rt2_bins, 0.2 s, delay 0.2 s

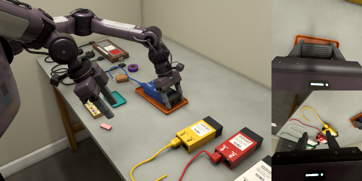R 426 60 230, 47 0 -88, 0 100 0, 50. L 628 345 27, 33 -32 -89, -69 -72 0, 70. Camera 561 -467 672, -9 81 -59, 100 8 -5

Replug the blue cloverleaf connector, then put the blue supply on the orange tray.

0 128 128 128 128 128 128 140 128 128 127 128 128 128 116
